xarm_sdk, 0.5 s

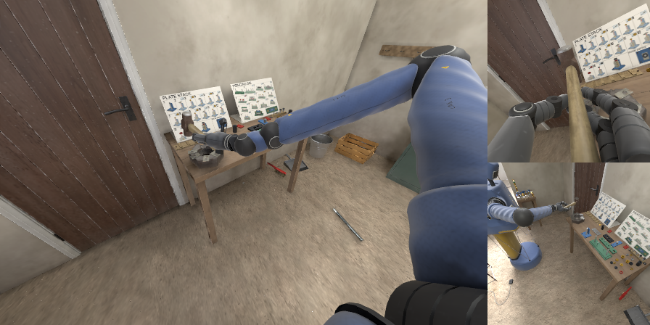R 795 10 1009, 77 59 -24, 43 -76 -48, 3, tips 0 -7 172, 15 30 180, -15 6 174. Base. Head -14 38. Camera 142 -27 1365, 76 -19 -62, -24 -97 0
arm.set_servo_cartesian([794.8, 9.9, 1008.7, -116.2, -57.3, -30.2])
arm.set_gripper_position(18)
arm.move_thumb(0.0, -7.5, 172.2)
arm.move_index(15.2, 30.2, 180.1)
arm.move_middle(-15.2, 6.3, 174.4)
base.move(0.0, 0.0, 0.0)
head.move(-13.9, 38.0)

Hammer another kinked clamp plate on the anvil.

arm.set_servo_cartesian([813.6, -2.4, 1011.7, -113.7, -59.0, -33.1])
arm.set_gripper_position(1)
arm.move_thumb(0.0, 7.2, 164.3)
arm.move_index(15.2, -1.2, 169.8)
arm.move_middle(-15.2, -1.3, 171.1)
base.move(-0.1, 0.1, 0.0)
